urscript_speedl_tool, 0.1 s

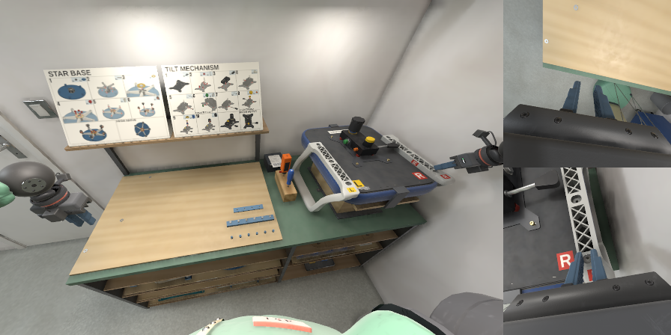R 773 468 501, -9 85 52, 99 0 16, 15. L -555 513 285, 0 100 0, 99 0 17, 26. Base. Head -6 43. Camera 1535, 0 68 73, 100 0 0

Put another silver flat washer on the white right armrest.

speedl(in_tool([-0.017, -0.001, 0.019, 0.00, 0.00, 0.00]), a=5) # right
rq_move(242) # right
speedl(in_tool([0.000, 0.000, 0.000, 0.00, 0.00, 0.00]), a=5) # left
rq_move(196) # left
set_base([0.000, 0.000, 0.00])
set_head([0.00, 0.00])
